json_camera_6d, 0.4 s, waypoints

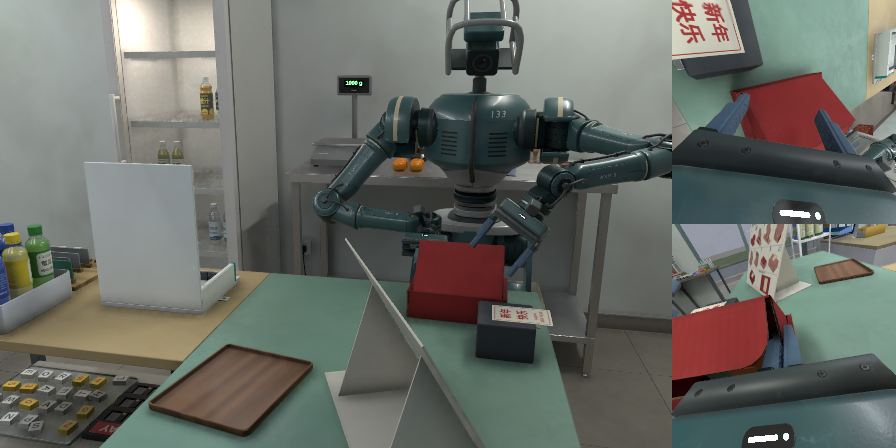R 201 98 1392, -27 45 -86, -96 -7 26, 3. L 347 72 1268, -60 79 17, -66 -60 46, 92. Base. Camera 559, -1 -96 -26
{"right": {"position": [0.201, 0.098, 1.392], "rotation": [-0.059, -0.893, -0.446, -0.962, -0.068, 0.264], "gripper": 0.003}, "left": {"position": [0.347, 0.072, 1.268], "rotation": [-0.460, -0.163, -0.873, -0.658, -0.597, 0.458], "gripper": 0.092}, "base": [0.000, 0.000, 0.000]}

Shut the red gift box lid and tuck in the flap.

{"right": {"position": [0.201, 0.098, 1.392], "rotation": [-0.059, -0.895, -0.441, -0.962, -0.067, 0.265], "gripper": 0.003}, "left": {"position": [0.282, 0.109, 1.281], "rotation": [-0.636, -0.279, -0.720, -0.364, -0.713, 0.598], "gripper": 0.096}, "base": [0.000, 0.000, 0.000]}
